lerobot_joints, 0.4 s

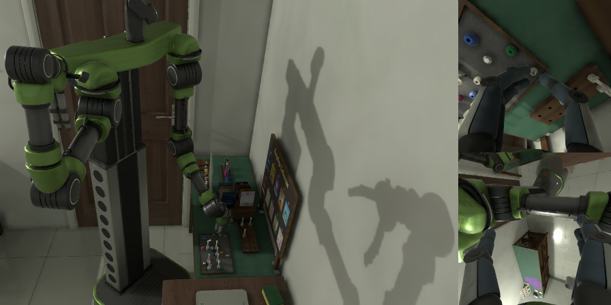R joints 58 78 110 4 108 -3, 188 -405 1668, -22 36 -90, 56 -71 -42, 126, tips 0 -75 146, 12 74 147, -12 74 147. L joints -18 -8 72 -48 -75 -68, 369 225 765, 3 10 -99, 24 97 11, 13, tips 0 16 146, 12 -15 146, -12 -14 147. Torso joints 797. Base. Camera 1021 -940 2165, -42 71 -56, 83 55 9
{"right_j1.pos": 58.0, "right_j2.pos": 77.8, "right_j3.pos": 109.5, "right_j4.pos": 3.9, "right_j5.pos": 107.6, "right_j6.pos": -3.5, "right_grip.pos": 100, "right_thumb_x.pos": 0.0, "right_thumb_y.pos": -74.8, "right_thumb_z.pos": 145.6, "right_index_x.pos": 11.5, "right_index_y.pos": 73.6, "right_index_z.pos": 146.7, "right_middle_x.pos": -11.5, "right_middle_y.pos": 73.6, "right_middle_z.pos": 146.7, "left_j1.pos": -18.1, "left_j2.pos": -7.8, "left_j3.pos": 72.0, "left_j4.pos": -48.1, "left_j5.pos": -75.2, "left_j6.pos": -67.9, "left_grip.pos": 11, "left_thumb_x.pos": 0.0, "left_thumb_y.pos": 15.8, "left_thumb_z.pos": 145.8, "left_index_x.pos": 11.5, "left_index_y.pos": -14.7, "left_index_z.pos": 146.5, "left_middle_x.pos": -11.5, "left_middle_y.pos": -14.4, "left_middle_z.pos": 146.9, "t1.pos": 796.9, "forward.pos": 0.0, "left.pos": 0.0, "turn_left.pos": 0.0}

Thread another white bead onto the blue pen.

{"right_j1.pos": 58.0, "right_j2.pos": 77.8, "right_j3.pos": 109.5, "right_j4.pos": 3.9, "right_j5.pos": 107.6, "right_j6.pos": -3.5, "right_grip.pos": 100, "right_thumb_x.pos": 0.0, "right_thumb_y.pos": -74.8, "right_thumb_z.pos": 145.6, "right_index_x.pos": 11.5, "right_index_y.pos": 73.6, "right_index_z.pos": 146.8, "right_middle_x.pos": -11.5, "right_middle_y.pos": 73.6, "right_middle_z.pos": 146.8, "left_j1.pos": -17.3, "left_j2.pos": -5.6, "left_j3.pos": 65.7, "left_j4.pos": -49.1, "left_j5.pos": -72.1, "left_j6.pos": -65.2, "left_grip.pos": 11, "left_thumb_x.pos": 0.0, "left_thumb_y.pos": 15.8, "left_thumb_z.pos": 145.8, "left_index_x.pos": 11.5, "left_index_y.pos": -14.8, "left_index_z.pos": 146.4, "left_middle_x.pos": -11.5, "left_middle_y.pos": -14.5, "left_middle_z.pos": 146.8, "t1.pos": 796.9, "forward.pos": 0.1, "left.pos": 0.0, "turn_left.pos": 0.0}
